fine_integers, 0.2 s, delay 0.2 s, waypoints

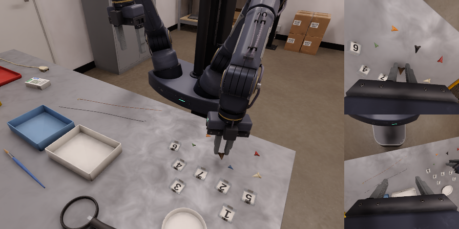R 450 64 253, -5 12 -99, -7 99 12, 76. L 440 423 34, 4 0 -100, -63 78 -3, 20. Camera 872 603 501, -60 -52 -61, -67 75 2
45044,6395,25286,1103,-30914,-1883,7625,43985,42335,3406,-10294,29257,-293,1998

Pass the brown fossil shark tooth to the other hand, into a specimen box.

46572,9432,22857,2444,-30164,-4076,1745,44345,39956,5052,-6002,29311,-1172,1628
